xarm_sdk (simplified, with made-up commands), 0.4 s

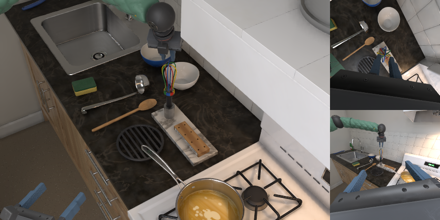R 651 -324 400, 48 87 -10, 85 -44 28, 110. L 926 277 313, 12 29 -95, 96 -28 4, 22. Camera 871 -854 1192, 3 70 -71, 100 -4 -1
right.set_servo_cartesian([650.9, -323.9, 400.0, 109.6, -72.7, 132.1])
right.set_gripper_position(850)
left.set_servo_cartesian([926.2, 277.2, 312.6, 177.8, -18.0, 74.6])
left.set_gripper_position(172)

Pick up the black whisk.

right.set_servo_cartesian([649.4, -321.9, 401.2, 109.8, -72.6, 131.9])
left.set_servo_cartesian([907.7, 270.2, 314.0, 165.0, 5.4, 69.2])
left.set_gripper_position(195)
